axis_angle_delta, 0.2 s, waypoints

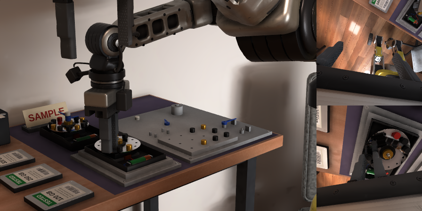R 446 84 898, 0 0 -100, 27 -96 0, 17. L 298 271 1142, 0 0 -100, 0 -100 0, 110. Base. Camera -190 824 1266, 55 -79 -28, -82 -57 -1

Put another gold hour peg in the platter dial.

right position: -0.9 -1.4 3.1; rotation: -0.87 -0.46 0.18 0.4
left position: 0.0 0.0 0.0
base: 0.0 0.0 0.0
